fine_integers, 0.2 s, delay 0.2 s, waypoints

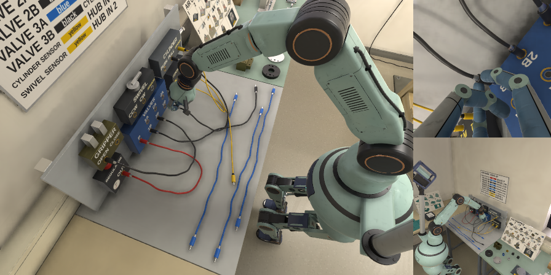R 610 -63 72, 32 0 -95, 95 1 32, 18, tips 0 28 103, 9 1 143, -13 1 144. Base. Camera 312 435 787, 17 -49 -86, -94 -34 1
60959,-6306,7197,20325,20527,3347,1752,0,2831,10266,937,78,14303,-1252,114,14353,0,0,0

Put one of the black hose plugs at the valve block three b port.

61915,-6600,5197,20297,20464,3389,242,0,2822,10273,-984,-110,13203,461,-134,13450,-61,-24,2
